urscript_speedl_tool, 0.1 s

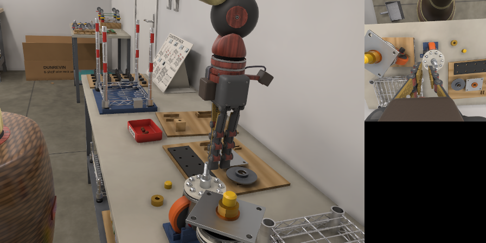R 92 316 602, 0 100 1, -32 -1 95, 18. Base. Camera 542, 3 38 93, 100 -7 0

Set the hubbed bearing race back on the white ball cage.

speedl(in_tool([0.000, 0.000, 0.000, 0.00, 0.00, 0.00]), a=5)
rq_move(220)
set_base([0.000, 0.000, 0.00])
